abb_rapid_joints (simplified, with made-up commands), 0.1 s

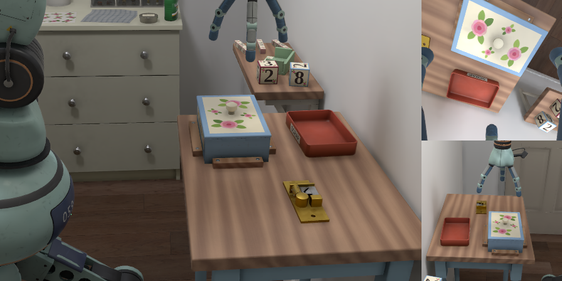R joints -17 1 98 -4 71 -72, 401 115 223, 0 0 -100, 0 100 0, 142, tips 0 -82 147, 71 41 147, -71 41 147. Torso joints 149. Base. Camera 346 -911 541, -1 88 -47, 100 3 2
MoveAbsJ [-17.1,1.0,97.6,-3.6,70.5,-72.0], v10, fine, tool0;
g_MoveTo 142.1;
Set_thumb [0.0,-81.8,146.7];
Set_index [70.7,40.8,146.7];
Set_middle [-70.7,40.8,146.7];
Set_torso [149.3];
Set_base [0.0,0.0,0.0];

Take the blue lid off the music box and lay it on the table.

MoveAbsJ [-17.0,0.9,98.1,-3.5,70.1,-68.6], v20, fine, tool0;
g_MoveTo 140.1;
Set_thumb [0.0,-74.8,146.7];
Set_index [64.7,37.7,146.8];
Set_middle [-64.7,37.7,146.7];
Set_base [0.2,0.1,0.0];
